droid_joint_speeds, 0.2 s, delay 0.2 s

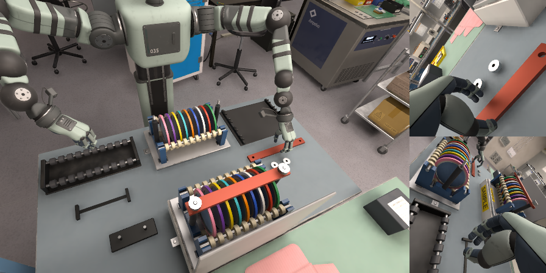R joints 163 63 8 104 34 -37 -103, 447 -348 178, 0 0 -100, 54 84 0, 13, tips 13 26 104, 20 51 105, 5 52 105, -9 33 55. L joints 114 44 29 85 20 5 -46, 599 345 32, 0 1 -100, -100 0 0, 41, tips 12 -13 104, 20 -66 105, 5 -66 105, -8 -34 55. Torso joints 766. Base. Camera 940 -224 734, -55 32 -77, 41 91 9

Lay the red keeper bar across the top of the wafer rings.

[0.00, 0.00, 0.00, 0.00, 0.00, 0.00, 0.00, 0.84, 0.000, 0.000, 0.000, 0.000, 0.000, 0.000, 0.000, 0.000, 0.000, 0.000, 0.000, 0.000, -0.16, -0.03, 0.00, -0.10, -0.12, 0.03, -0.01, 0.48, 0.000, 0.000, 0.000, 0.000, 0.000, 0.000, 0.000, 0.000, 0.000, 0.000, 0.000, 0.000, 0.000, 0.000, 0.000, 0.00]
